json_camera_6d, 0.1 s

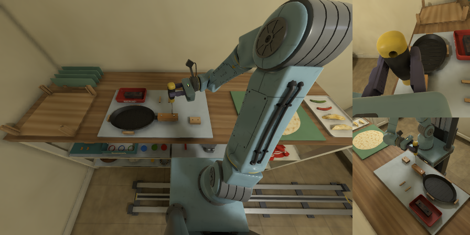R -24 -126 506, -98 20 -9, -22 -81 55, 32. Camera 590, 0 -56 -83
{"arm": {"position": [-0.024, -0.126, 0.506], "rotation": [-0.032, -0.555, -0.831, -0.216, -0.808, 0.548], "gripper": 0.032}}

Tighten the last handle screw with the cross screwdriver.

{"arm": {"position": [-0.041, -0.125, 0.506], "rotation": [-0.031, -0.548, -0.836, -0.461, -0.734, 0.498], "gripper": 0.000}}
